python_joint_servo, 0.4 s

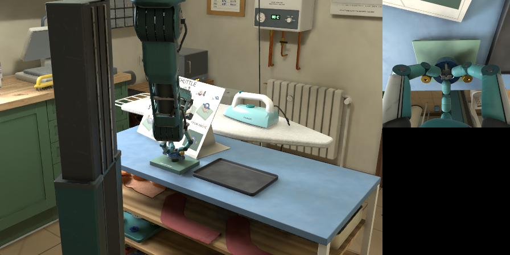R joints -91 17 84 19 -66 150, 35 462 56, 0 0 -100, 48 -88 0, 26, tips 0 -21 136, 18 11 136, -18 11 136. Torso joints 812. Base. Camera 307 -1081 691, -13 94 -32, 99 14 1
arm.servo_j([-1.597, 0.305, 1.459, 0.331, -1.143, 2.626])
arm.gripper.move(0.026)
arm.move_thumb(0.000, -0.021, 0.136)
arm.move_index(0.018, 0.011, 0.136)
arm.move_middle(-0.018, 0.011, 0.136)
torso.move(0.812)
base.move(0.000, 0.000, 0.000)

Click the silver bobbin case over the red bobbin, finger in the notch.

arm.servo_j([-1.597, 0.304, 1.500, 0.325, -1.181, 2.640])
arm.gripper.move(0.030)
arm.move_thumb(0.000, -0.022, 0.136)
arm.move_index(0.021, 0.012, 0.137)
arm.move_middle(-0.020, 0.011, 0.136)
